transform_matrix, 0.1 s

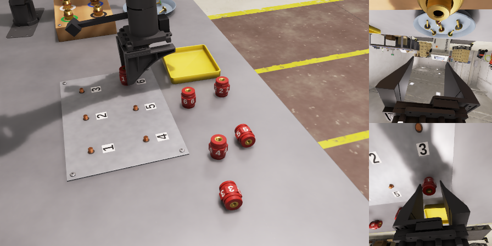R 348 -72 25, 0 2 -100, -22 97 2, 43. L 358 296 106, 89 -6 -46, 10 99 7, 75. Camera 395 -759 435, 8 78 -63, 99 -12 -2
right matrix: -0.975 -0.223 0.003 0.348 -0.222 0.975 0.020 -0.072 -0.007 0.018 -1.000 0.025; gripper: 0.043
left matrix: -0.452 0.104 0.886 0.358 0.107 0.992 -0.062 0.296 -0.886 0.066 -0.459 0.106; gripper: 0.075

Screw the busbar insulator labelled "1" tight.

right matrix: -0.789 -0.615 0.001 0.348 -0.615 0.788 0.018 -0.073 -0.012 0.014 -1.000 0.024
left matrix: -0.451 0.105 0.886 0.358 0.107 0.992 -0.063 0.296 -0.886 0.067 -0.459 0.106
